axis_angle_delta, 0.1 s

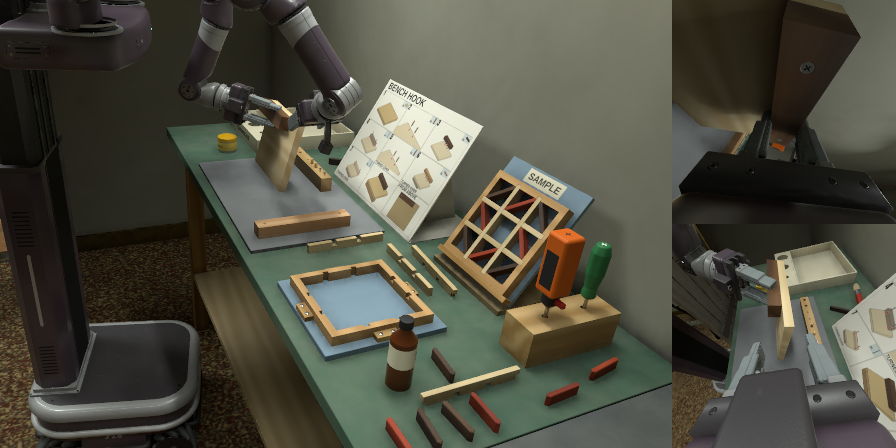R 509 -110 209, -21 83 -52, 97 24 0, 60. L 446 44 179, 92 -33 -23, 26 5 96, 35. Base. Camera 323 -1449 637, 18 87 -45, 98 -17 6

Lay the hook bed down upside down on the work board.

right position: 0.0 0.0 0.0
left position: -0.4 0.1 -0.3; rotation: 0.24 -0.97 -0.03 8.7; gripper: 2.4
base: 0.0 0.0 0.0
